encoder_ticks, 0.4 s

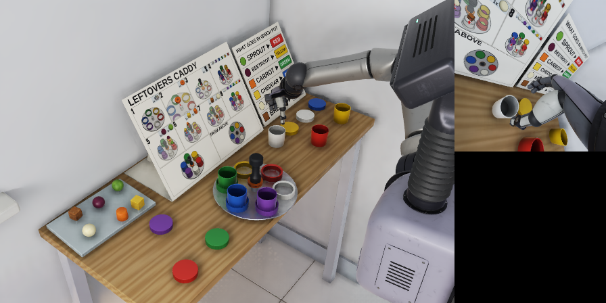R joints 139 59 17 85 -100 -46 68, 544 -455 111, 0 0 -100, 74 -67 0, 64, tips 13 1 104, 20 78 105, 6 78 105, -8 34 55. Torso joints 745. Base. Camera -5 694 950, 42 -67 -61, -85 -53 0
3628,2723,2245,3015,905,1526,2827,64,13,1,104,20,78,105,6,78,105,-8,34,55,745,0,0,2048

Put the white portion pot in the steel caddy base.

3518,2701,2238,2995,849,1615,2921,54,13,10,104,20,73,105,6,73,105,-8,34,56,745,0,0,2048
